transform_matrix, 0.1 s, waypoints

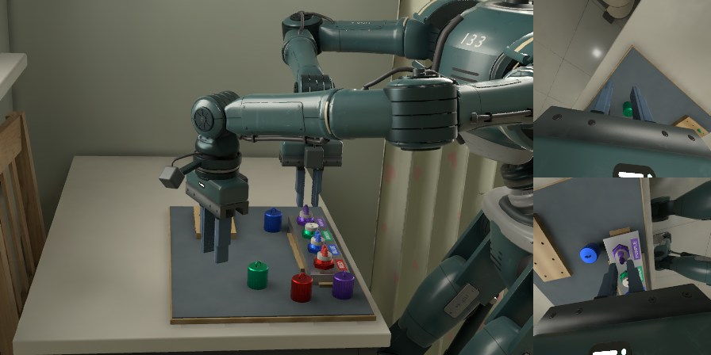R 346 -83 82, -1 0 -100, -100 1 1, 17. L 541 210 116, 0 0 -100, 41 -91 0, 31. Base. Camera 625 1305 622, -13 -93 -33, -99 12 5
right matrix: -0.006 -1.000 -0.008 0.346 -1.000 0.006 -0.001 -0.083 0.001 0.008 -1.000 0.082; gripper: 0.017
left matrix: 0.911 0.412 0.001 0.541 0.412 -0.911 0.000 0.210 0.001 0.000 -1.000 0.116; gripper: 0.031
base: 0.000 0.000 0.000

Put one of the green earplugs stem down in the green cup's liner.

right matrix: -0.002 -1.000 -0.005 0.356 -1.000 0.002 0.000 -0.089 0.000 0.005 -1.000 0.097; gripper: 0.022
left matrix: 0.908 0.420 0.001 0.541 0.420 -0.908 0.000 0.210 0.001 0.001 -1.000 0.116
